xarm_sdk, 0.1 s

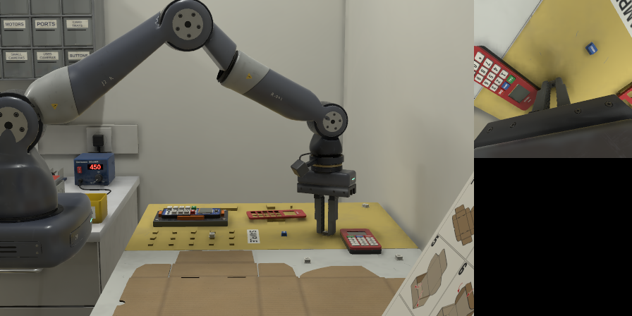R 656 104 16, 1 0 -100, -87 49 -1, 13. Base. Camera 467 -1240 393, 1 99 -17, 100 -1 -1
arm.set_servo_cartesian([656.5, 103.6, 16.3, -179.5, 0.2, -119.6])
arm.set_gripper_position(103)
base.move(0.0, 0.0, 0.0)

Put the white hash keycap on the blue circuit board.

arm.set_servo_cartesian([653.9, 104.3, 21.8, -179.5, 0.1, -120.1])
arm.set_gripper_position(74)
base.move(0.2, 0.1, 0.0)
